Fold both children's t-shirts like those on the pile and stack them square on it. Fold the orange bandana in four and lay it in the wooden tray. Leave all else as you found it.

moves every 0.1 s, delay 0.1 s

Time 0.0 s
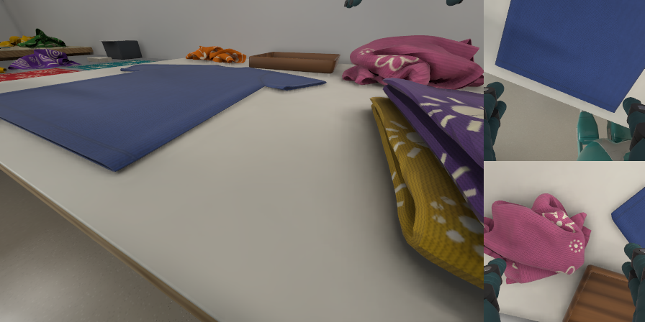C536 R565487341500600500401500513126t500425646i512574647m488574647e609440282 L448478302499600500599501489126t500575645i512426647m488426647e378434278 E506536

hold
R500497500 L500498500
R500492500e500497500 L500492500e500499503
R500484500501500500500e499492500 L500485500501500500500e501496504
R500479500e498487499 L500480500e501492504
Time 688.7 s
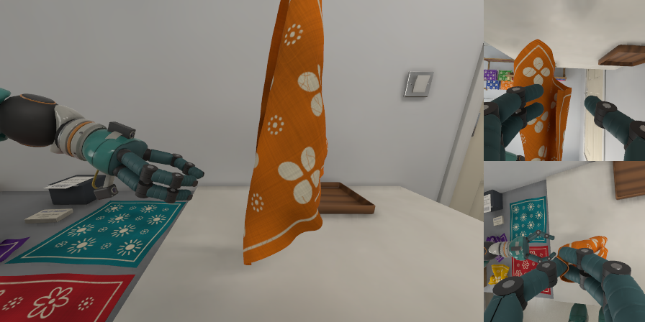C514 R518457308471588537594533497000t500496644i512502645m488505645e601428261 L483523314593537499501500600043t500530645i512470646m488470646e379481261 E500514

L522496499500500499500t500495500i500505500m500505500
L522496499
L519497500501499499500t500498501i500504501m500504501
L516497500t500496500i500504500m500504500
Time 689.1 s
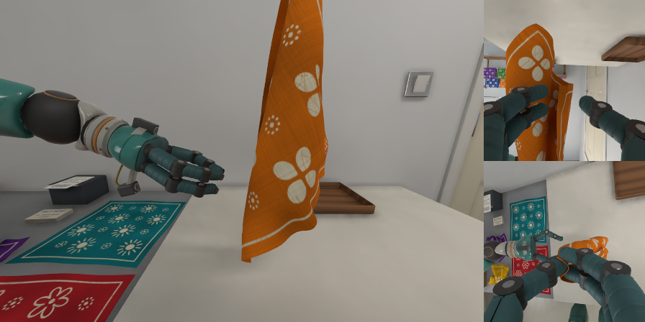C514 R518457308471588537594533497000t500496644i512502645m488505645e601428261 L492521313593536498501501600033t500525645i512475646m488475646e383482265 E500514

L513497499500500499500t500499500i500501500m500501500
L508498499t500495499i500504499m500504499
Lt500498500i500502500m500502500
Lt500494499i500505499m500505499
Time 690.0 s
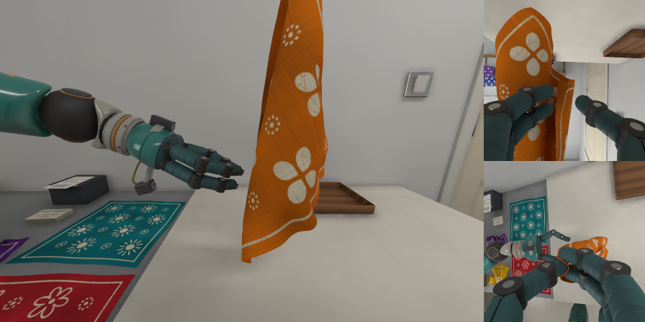C514 R518457308471588537594533497000t500496644i512502645m488505645e601428261 L498520313594535499501500600024t500521646i512480647m488480647e385482268 E500514

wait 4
L503501501i500499500m500499500
L507502501t500501500
L510503502
L511503502t500502500i500498500m500498500
L512503501
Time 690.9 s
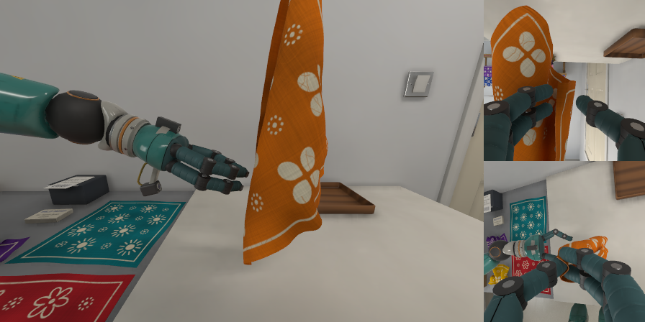C514 R518457308471588537594533497000t500496644i512502645m488505645e601428261 L501521313594534499501500600026t500522646i512479647m488479647e388483270 E500514

L513503501
L513503500
L512503500
L510503500
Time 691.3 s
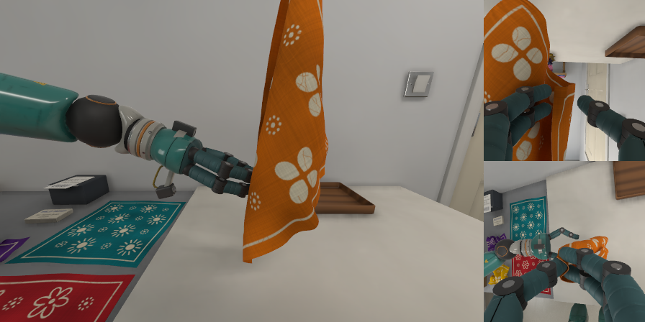C514 R518457308471588537594533497000t500496644i512502645m488505645e601428261 L506522314594534499501500600029t500523646i512478647m488478647e392484273 E500514

L508502500
L505501500
hold
hold
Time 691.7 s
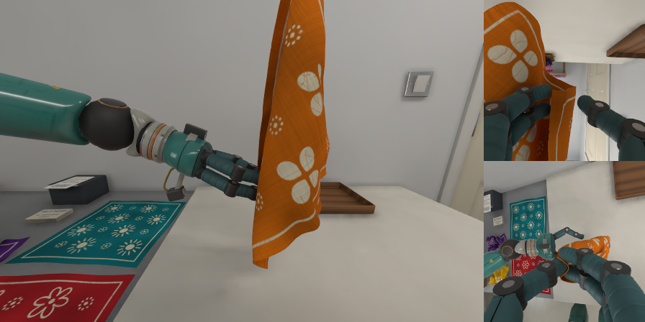C514 R518457308471588537594533497000t500496644i512502645m488505645e601428261 L509523313594534499501500600029t500523646i512478647m488478647e393485274 E500514

hold
hold
Lt500499499i500502499m500502499
Lt500495499i500505499m500505499
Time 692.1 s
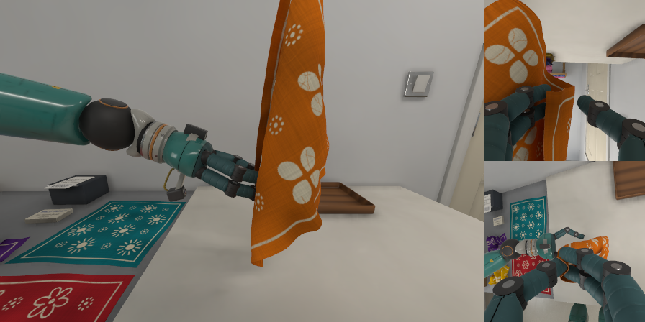C514 R518457308471588537594533497000t500496644i512502645m488505645e601428261 L509523314594534499501500600029t500523646i512478647m488478647e393485274 E500514

Lt500496500i500504500m500504500
Lt500497499i500503499m500503499
Lt500499500i500501500m500501500
L500500499
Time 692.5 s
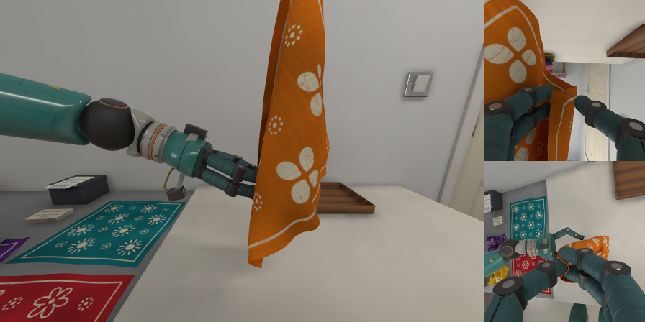C514 R518457308471588537594533497000t500496644i512502645m488505645e601428261 L509523313594534499501500600021t500519645i512482647m488482647e393485274 E500514

Lt500498501i500502501m500502501
Lt500498500i500502500m500502500
Lt500498500
hold
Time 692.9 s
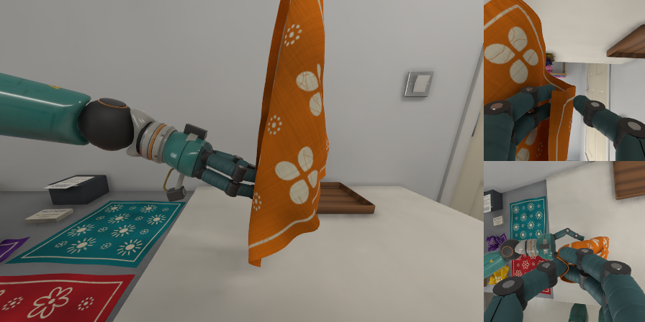C514 R518457308471588537594533497000t500496644i512502645m488505645e601428261 L509523313594535499501500600017t500518645i512483647m488483647e393485274 E500514

Lt500498500i500502500m500502500
Lt500497499i500503499m500503499
Lt500499500i500502500m500502500
Lt500496499i500503499m500503499
Lt500499501i500502501m500502501
L500500499t500499500i500501500m500501500
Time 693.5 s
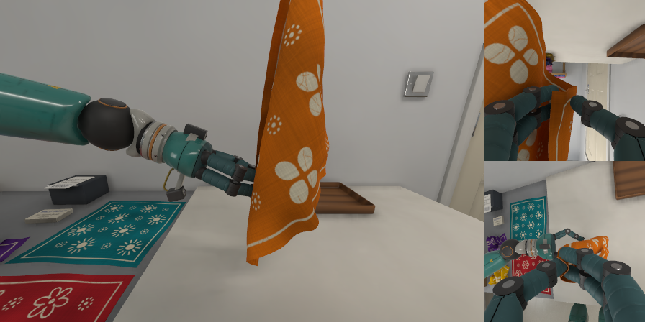C514 R518457308471588537594533497000t500496644i512502645m488505645e601428261 L509523313594534499501500600011t500514645i512487646m488487646e393485274 E500514

Lt500495498i500505499m500505499
Lt500498500i500502500m500502500
Lt500495499i500504499m500504499
Lt500493498i500506498m500506498
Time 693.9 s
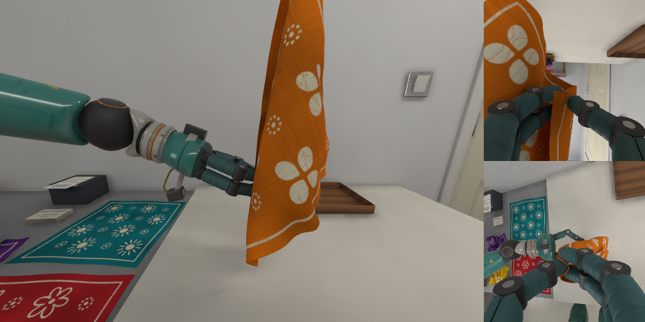C514 R518457308471588537594533497000t500496644i512502645m488505645e601428261 L509523313594534499501500600005t500511644i512490646m488490646e393485274 E500514

Lt500491496i500507497m500507497
Lt500491496i500507497m500507497
Li500506498m500506498
Lt500493497
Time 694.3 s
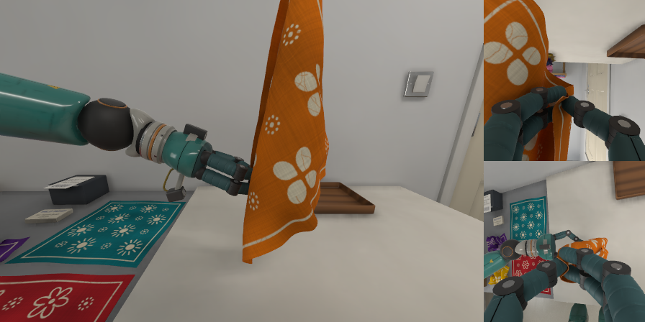C514 R518457308471588537594533497000t500496644i512502645m488505645e601428261 L509523313594534499501500600000t500505642i512494644m488494644e393485274 E500514

L500500499m500506498
Li500506498m500506498
L500500500t500492497
hold
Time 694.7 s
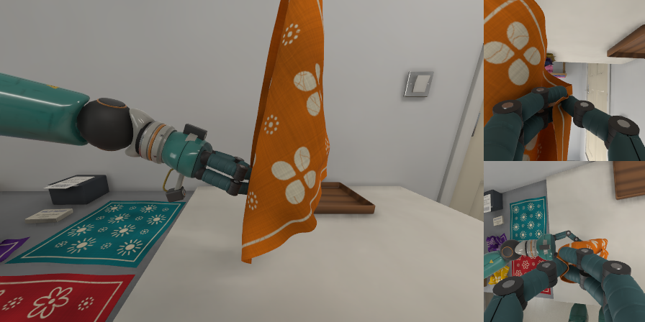C514 R518457308471588537594533497000t500496644i512502645m488505645e601428261 L509523313594535499501500600000t500505643i512495645m488494645e393485274 E500514

Lm500507497
Lt500492496i500507497
Lm500508497
R498500497 L500499502502501501500
R497500494 L500497504505502503500
R497500493 L501496505506502504500
R497500493 L501497506506502504500
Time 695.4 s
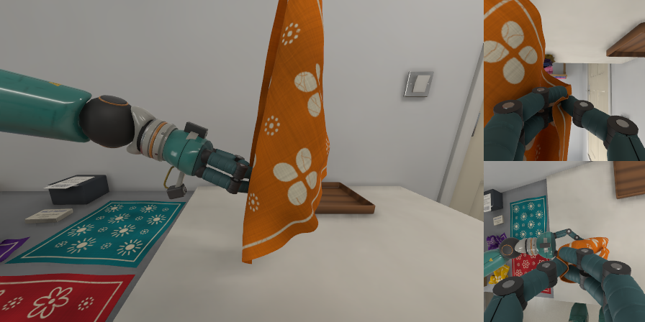C514 R517457306471588537594533497000t500496644i512502645m488505645e601428261 L509522314593537499503495600000t500505643i512495645m488494645e394482275 E500514

R497501493 L501497506506502504500
R497501492 L500496506506502504500
R497500492 L501496506506502504500
R497500492 L501496506507502505500
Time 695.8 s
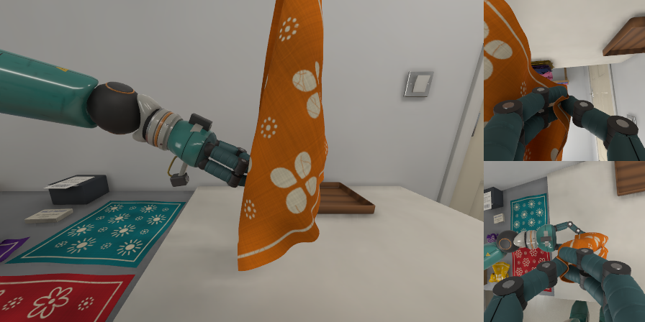C514 R515458303470588537594533497000t500496644i512502645m488505645e601427260 L510521317591542500506486599000t500505643i512495645m488494645e396478277 E500514

R497501492500499500500 L501495506507502505500
R497501491 L501494507507502505500
R497501491 L502494507508503505500
R498501491 L502494507508503505500
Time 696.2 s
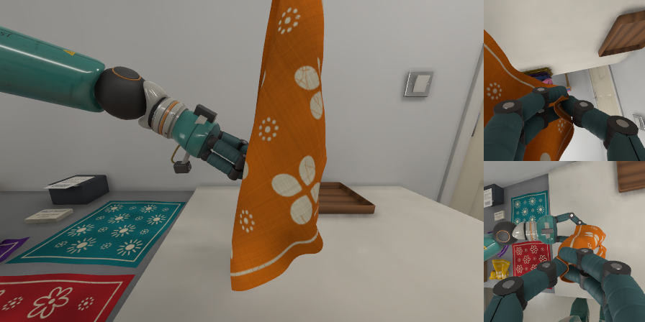C514 R514458299470588537594533498000t500496644i512502645m488505645e601427260 L510519319587549502511476596000t500505643i512495645m488494645e399472278 E500514

R498502490 L501494507508503506500
R498502490 L502492508509503506500
R498502490 L503492508510503506500
R498502490 L503492508510503507500
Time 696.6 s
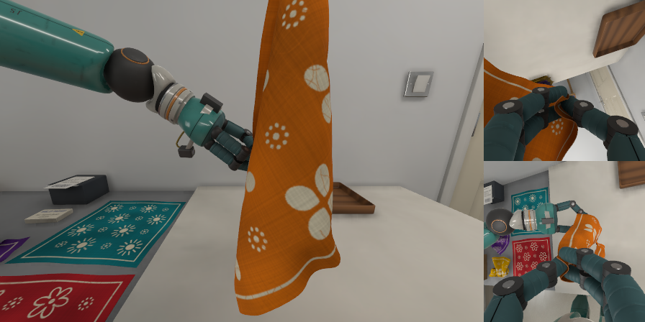C514 R513459295470588537594533498000t500496644i512502645m488505645e601426259 L511517322584555505517466593000t500505643i512495645m488494645e401467279 E500514

R499502489 L502491508510503507500
R500503490500499499500 L502490508510504507500
R500503490 L502490509510505508500
R500503489 L503489509511507510500e515480503
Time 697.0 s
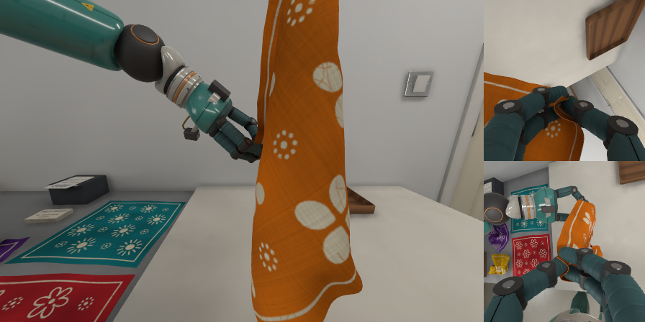C514 R513460290471588537595532499000t500496644i512502645m488505645e602425258 L512513326577563510527453584000t500505643i512495645m488494645e406458281 E500514

R501505489499499499500 L504488509511509511500e517480504
R502506489499499498500 L504487510511510511500e518483504
R503508489499500497500 L504487510510510512500
R503508490 L504484511511510512500
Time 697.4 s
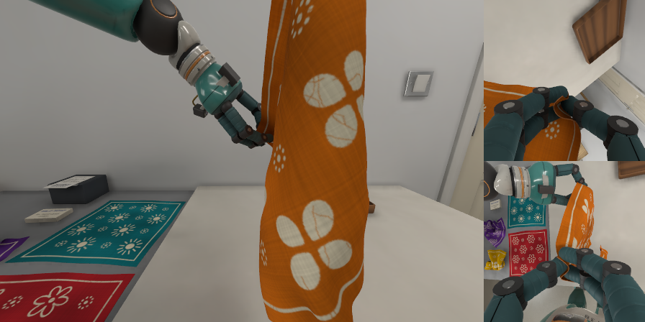C514 R513462286472589536595531499000t500496644i512502645m488505645e602425258 L513509330569572511544446572000t500505643i512495645m488494645e412451282 E500514

R504511490499499498500 L504486509511510512500
R504511491499499498500 L505486509510510511500
R504511492499499498500e503499497 L505486508510510511500
R504512493499499498500 L504488506510510511500
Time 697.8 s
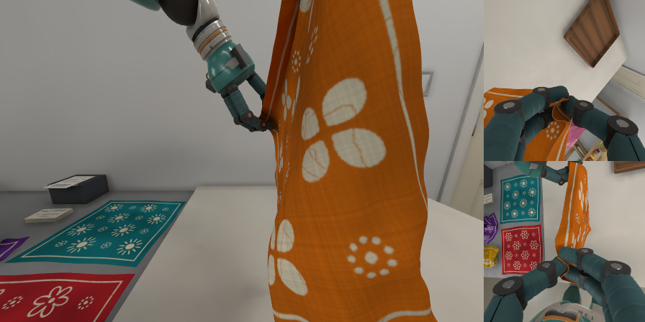C514 R515467281475590535596527500000t500496644i512502645m488505645e603425257 L515502335556581514566446552000t500505643i512495645m488494645e423444283 E500514

R503512493499499498500 L504489505510509511500
R503513494499500498500 L504493504508509511500
R503512496499500498500 L504491504507508510500
R503512496498499498500 L504492503505508510500
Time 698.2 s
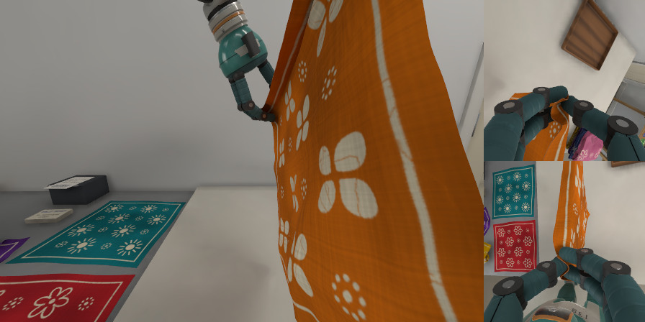C514 R516472279477591534597525500000t500496644i512502645m488505645e604426257 L516498337546587518579450536000t500505643i512495645m488494645e428441283 E500514

R503512496498499498500 L503493502504508510500
R503512496498499498500 L504493502504507510500
R503512497 L504494502504507509500
R502513497498500499500 L503495502503507509500
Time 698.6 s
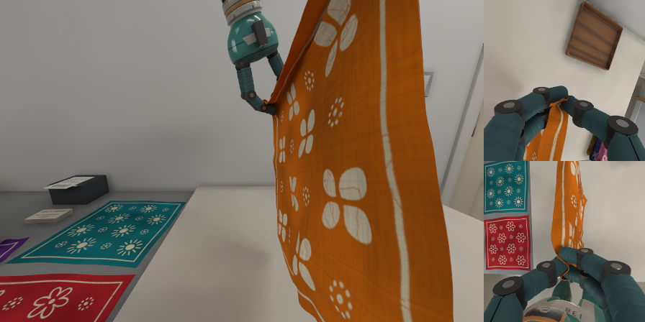C514 R517477277479593531598522501000t500496644i512502645m488505645e604427258 L518495338535591520589461522000t500505643i512496645m488494645e436438282 E500514

R502513497498499499500 L503495501503506508500
R502512498499499498500 L503495501503506507500
R502512499499500498500 L503496501503506507500
R502512498498500499500 L503496501503505507500
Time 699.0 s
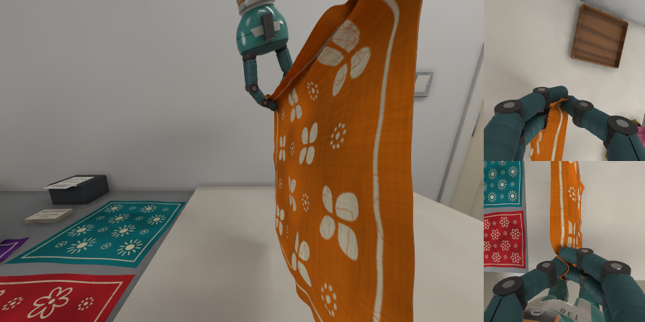C514 R518483276481594529598520501000t500496644i512502645m488505645e604429259 L519493338526594522595471511000t500505643i512496645m488494645e443437282 E500514

R502512498498499499500e502502501 L502496501503505507500
R502511499 L503497500503505507500
R502511499499500499500 L502497500503505506500
R502510499499500499500 L502497500502505506500
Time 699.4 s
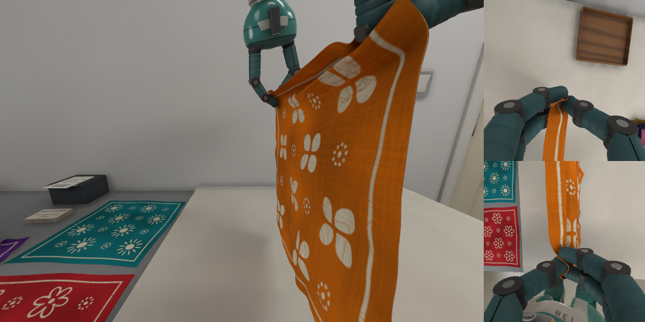C514 R519488275482595527598518501000t500496644i512502645m488505645e604430260 L520492339518595524598481502000t500505643i512496645m488494645e448435281 E500514

R501506500 L501499500
R500502500
hold
hold
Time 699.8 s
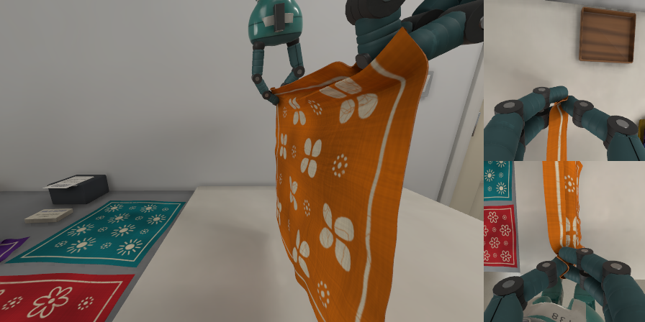C514 R520491275483595526598517501000t500496644i512502645m488505645e604431261 L520491339514596525599486497000t500505643i512496645m488494645e451435280 E500514

hold
E500510
E500535
E500564
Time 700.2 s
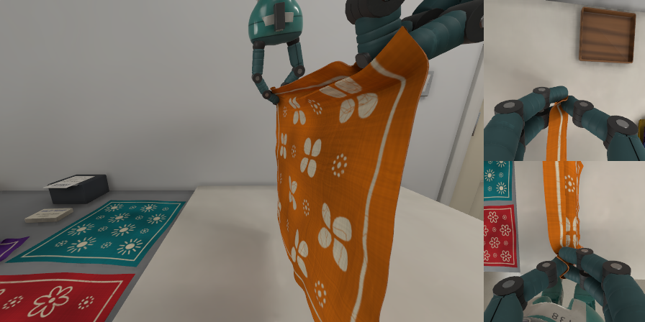C515 R520491275483595526598517501000t500496644i512502645m488505645e604431261 L520491339514596525599486497000t500505643i512496645m488494645e451435280 E500514

E500583
E500581
E500557
hold
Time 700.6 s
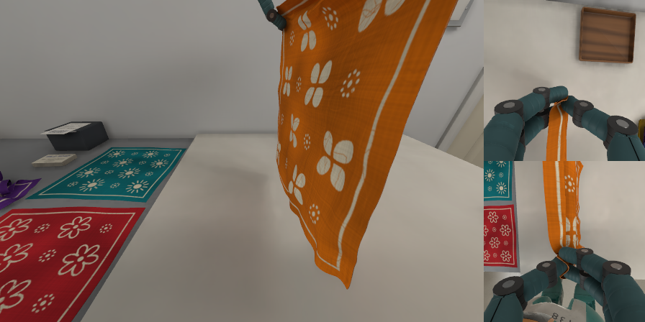C534 R520483276483595526598517501000t500496644i512502645m488505645e604423262 L520482339514596525599486497000t500505643i512496645m488494645e451426281 E500534

hold
hold
hold
hold
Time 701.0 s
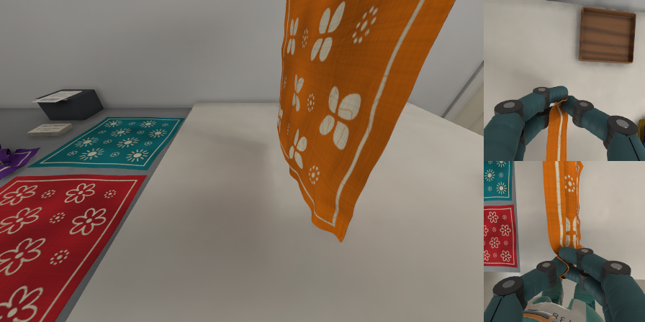C538 R520481276483595526598517501000t500496644i512502645m488505645e604421262 L520481340514596525599486497000t500505643i512496645m488494645e451425282 E500538

hold
R497503500 L497504501
R494507499 L494507501
R493509499 L492509501499500500500
R493509499499500500500 L492509501498500500500
R492510499 L492510501
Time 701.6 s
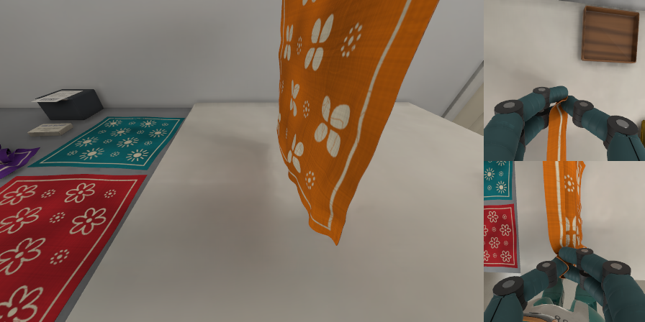C538 R518483276483595526598517501000t500496644i512502645m488505645e602422264 L518483340514596525599486497000t500505643i512496645m488494645e449426282 E500538

R490511499 L491511501499500500500
R489512499499499500500 L489512501498501500500
R488513499 L487513501498500500500
R487514499499500500500 L486514501498500501500
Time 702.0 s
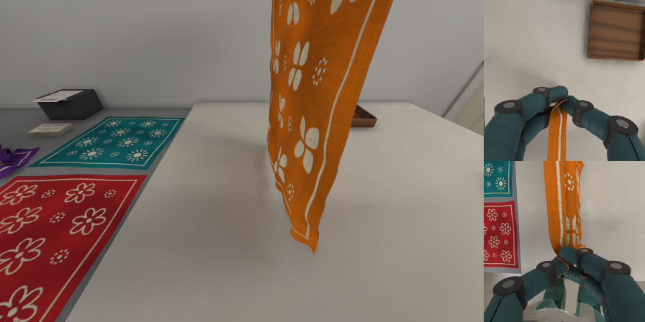C538 R513488276483595525598517501000t500496644i512502645m488505645e597423269 L514488340514597522599486497000t500505643i512496645m488494645e445428284 E500538

R485515499 L485515501
R483517500499500500500e479502512 L483517501499500501500
R481518500e477504513 L481518500499500502500
R480518500499500500500e476508514 L480519500498500502500
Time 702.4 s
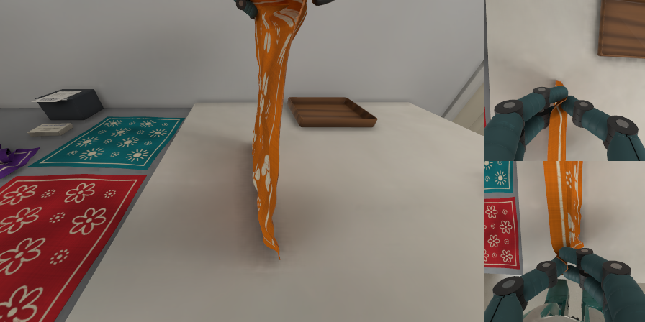C538 R507495276483596523599517501000t500496644i512502645m488505645e589425274 L507495341513597520599487498000t500505643i512496645m488494645e440430285 E500538

R479518500e475509513 L480519500
R479519499499500500500e474508512 L479519500499500502500
R479519499498500500500 L478519500
R480518500498500501500 L479519500499500502500
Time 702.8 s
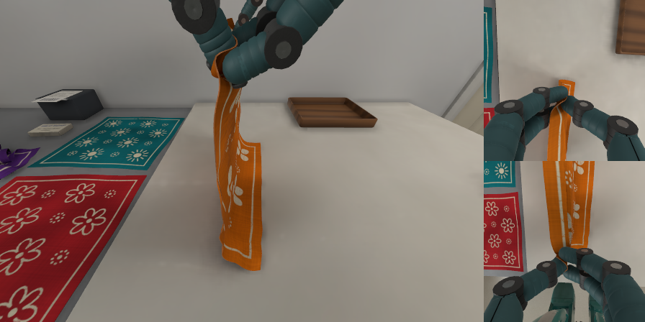C538 R497505276484596522599517501000t500496644i512502645m488505645e575430282 L497504341510598518600491498000t500505643i512496645m488494645e432434286 E500538

R480516500 L481515500499500502500t500491496e492502500
R482516499499499501500 L482516500498499503500
R483515499499499501500 L484515500499500503500
R484514500499500501500 L484515501499500503500
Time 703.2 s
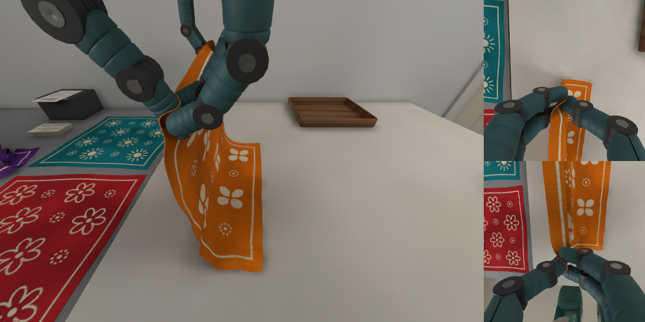C538 R488512276482596519598518501000t500496644i512502645m488505645e566435285 L489512341506599516600494499000t500505643i512496645m488494645e428435286 E500538

R484513500499500501500 L485512501i500507498
R486512500499500501500 L486511500499500502500
R487510500 L487511500499500502500m500508497
R489509500499500501500 L489510500499500502500i500507497m500509497
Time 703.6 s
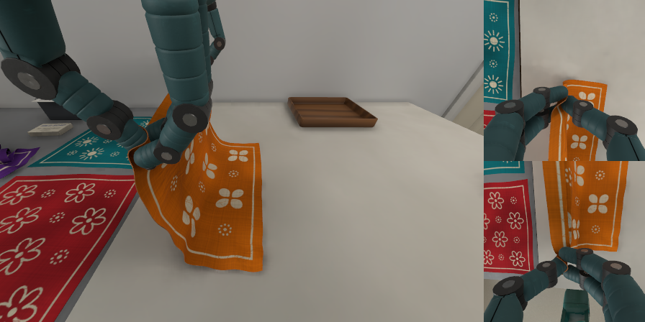C538 R482517276481597518598519501000t500496644i512502645m488505645e561438286 L483517341503599515600497499000t500505643i512496645m488494645e426437286 E500538

R490509500 L490509500
R490509500500500501500 L490508500500500502500t500490495m500509496
R490508499500500501500 L490508500
hold
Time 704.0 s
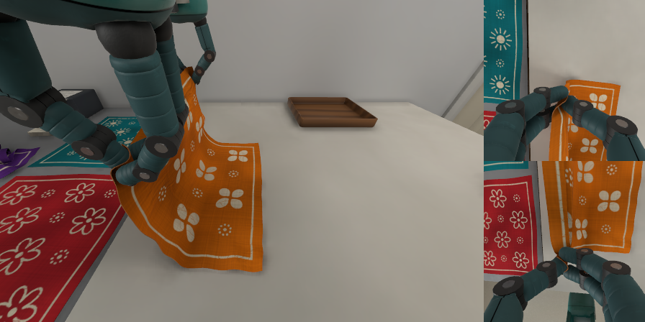C538 R477521276480596518598520501000t500496644i512502645m488505645e556442287 L478521341501599514600499498000t500505644i512496645m488495646e424438286 E500538

R498501500 L498501500
hold
hold
hold
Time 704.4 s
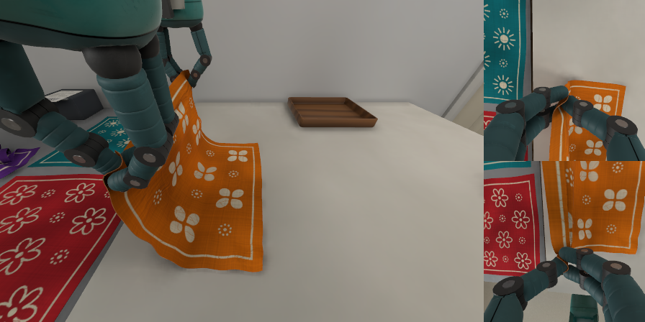C538 R476522276480596518598520501000t500496644i512502645m488505645e555443288 L476522341500599514600500499000t500505644i512496645m488495646e423439286 E500538

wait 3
R503502499500499501500 L504503500500499502500
R505505499500498503500 L507505500501498503500
R507507499500498503500 L509506499501498504500
R507507499500498503500 L510506499501498504500
